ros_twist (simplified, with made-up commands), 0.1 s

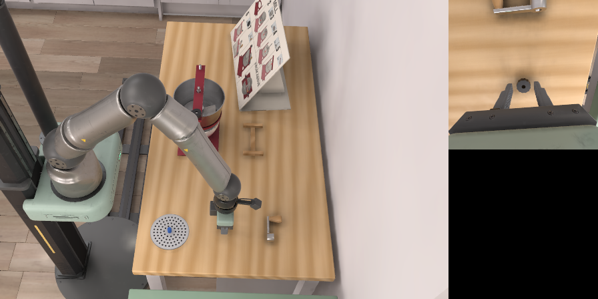R 487 -96 29, 0 0 -100, 0 -100 0, 44. Base. Camera 464 -736 1350, 1 57 -82, 100 2 3

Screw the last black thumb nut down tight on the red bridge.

twist: {linear: {x: -0.003, y: -0.005, z: -0.023}, angular: {x: -0.02, y: -0.03, z: 0.00}}
gripper: {position: 0.043}
cmd_vel: {linear: {x: 0.000, y: 0.000}, angular: {z: 0.00}}
